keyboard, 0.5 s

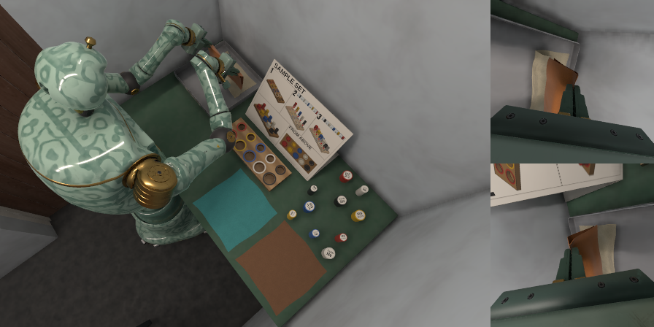R -50 991 768, 53 75 40, -58 67 -46, 2. L -171 991 916, 51 75 43, 59 -67 46, 2. Base. Camera 1164, -1 94 34, 100 1 0

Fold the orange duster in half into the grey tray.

R> d19 f2 w23 i1 e1 l1 x2 L> d20 f2 w24 i1 l1 x2
